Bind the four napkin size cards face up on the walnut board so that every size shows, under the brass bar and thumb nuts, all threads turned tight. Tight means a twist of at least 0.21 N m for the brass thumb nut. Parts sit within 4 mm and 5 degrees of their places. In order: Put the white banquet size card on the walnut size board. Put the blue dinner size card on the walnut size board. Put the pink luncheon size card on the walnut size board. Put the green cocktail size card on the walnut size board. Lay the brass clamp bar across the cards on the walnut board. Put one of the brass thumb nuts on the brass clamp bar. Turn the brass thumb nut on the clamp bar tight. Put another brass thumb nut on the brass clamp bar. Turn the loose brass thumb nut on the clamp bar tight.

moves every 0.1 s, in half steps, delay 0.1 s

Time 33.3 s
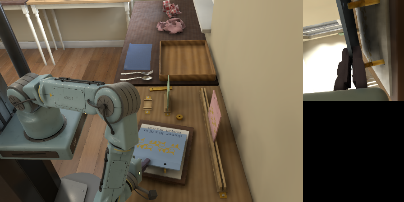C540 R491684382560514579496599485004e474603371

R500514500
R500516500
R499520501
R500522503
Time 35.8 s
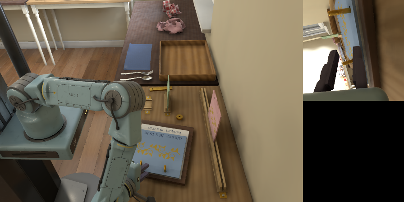C540 R489690375558536573490592462025e477603378

R525464515472482501500e514466576
R539472529476474496500e511472570
R543476533480470495500e508478565
R544476535481468493500e505478562
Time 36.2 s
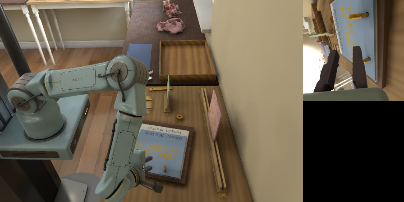C540 R494682377550552569495581442025e480594394

R544474535481470493500e503480561
R544474535481470493500
R544474535480470492500
R545474534480470492500
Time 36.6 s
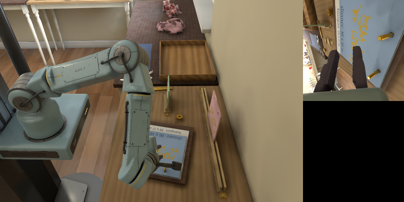C540 R503676385536560571514572432025e481590408

R543474533479470494500
R543476533480470495500
R544476535481470493500
R544478535480470492500
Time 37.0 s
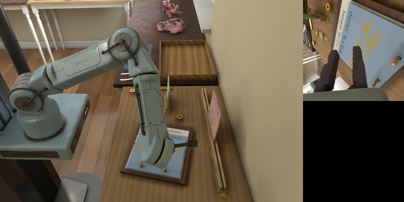C540 R514670393522571567536558427025e479586422

R545480534480470492500
R545480534479470494500
R543480533479470494500
R544478535480470492500
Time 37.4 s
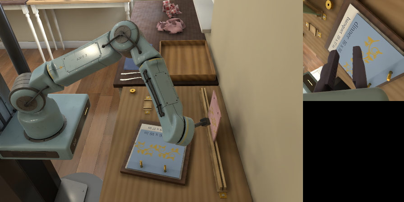C540 R522666400512579560554546429025e479585429

R544478535480470492500e496506540
R544476535478472491500
R544476535477472492500
R545474534477470492500
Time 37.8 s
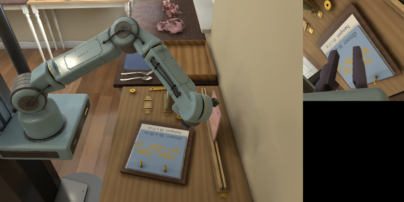C540 R532661407505587549571531437025e478586437

R545476534480470492500
R544478535480472492500
R544478535478472491500
R544482535478472491500
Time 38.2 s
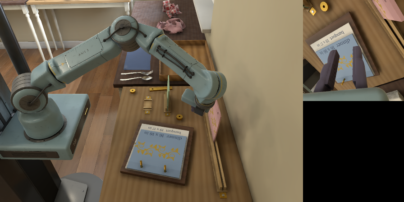C540 R543655416501594533587516453025e477588444

R545488534478472491500
R546494535478472491500
R545498537478470491500
R546504535478470491500
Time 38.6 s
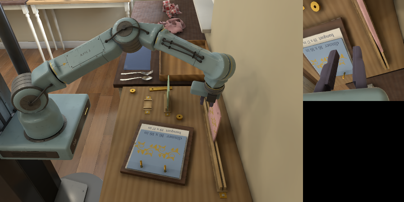C540 R553653424502598517596503472025e478593447

R546510533478472491500
R541512530481476491500
R530510523486482492500
R517506514491488495500
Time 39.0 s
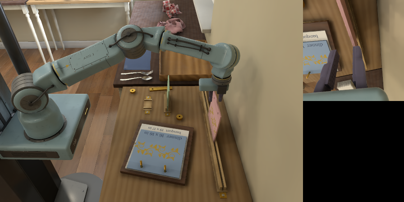C540 R561655430506600504599495490025e479599448

R507504507
R501500501
hold
hold
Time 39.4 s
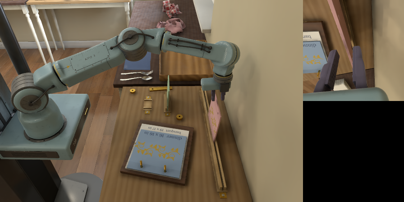C540 R564655432508600501600492496025e480601449

R500510500
R499520499499502501500
R493532499499502504500e502520510
R487534499500500506475
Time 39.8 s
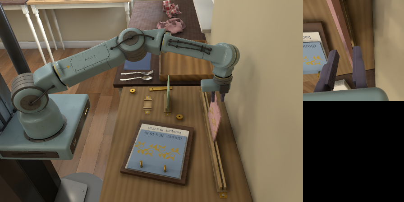C540 R563658432507600500600493495025e480603449

R483524501500500508500
R480510501500500511500
R486502500
R494502500500500503500
